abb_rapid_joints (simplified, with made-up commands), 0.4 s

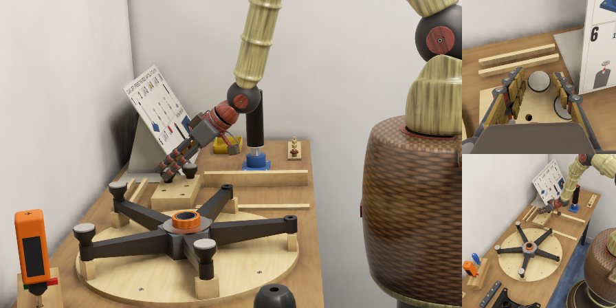R joints 15 25 47 91 -20 -32 8, 704 -129 73, 74 -1 -67, -2 -100 -1, 51. Torso joints 243. Base. Camera 87 1429 582, 27 -92 -28, -96 -27 -4
MoveAbsJ [15.2,24.8,47.4,90.8,-20.4,-31.7,8.4], v10, fine, tool0;
g_MoveTo 50.7;
Set_torso [242.8];
Set_base [0.0,0.0,0.0];

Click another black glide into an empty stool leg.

MoveAbsJ [15.1,25.9,48.1,89.9,-19.5,-32.9,7.3], v30, fine, tool0;
g_MoveTo 29.7;
Set_base [0.1,0.1,0.0];
